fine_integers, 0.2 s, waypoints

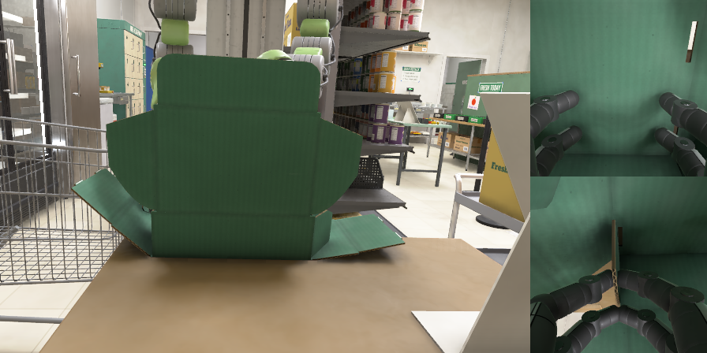R 632 -145 74, 65 -1 -76, 2 100 0, 0, tips 18 -8 144, 18 5 143, -18 5 143, -18 -5 143. L 618 32 18, 1 -1 -100, 2 100 0, 71, tips 19 44 146, 18 -43 147, -18 -43 146, -18 43 147. Base. Camera 1224 -35 253, -97 9 -21, 8 100 5
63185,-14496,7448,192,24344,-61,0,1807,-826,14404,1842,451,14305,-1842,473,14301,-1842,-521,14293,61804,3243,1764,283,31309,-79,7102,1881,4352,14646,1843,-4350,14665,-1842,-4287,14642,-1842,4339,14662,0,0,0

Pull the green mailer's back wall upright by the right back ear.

62996,-14509,6400,193,24417,-60,0,1862,912,13432,1842,-1827,12896,-1842,-1884,12890,-1842,1804,12884,61067,3433,3437,335,31424,-15,5877,1880,3682,14596,1842,-3293,14562,-1842,-3322,14543,-1842,3293,14560,8,-2,0
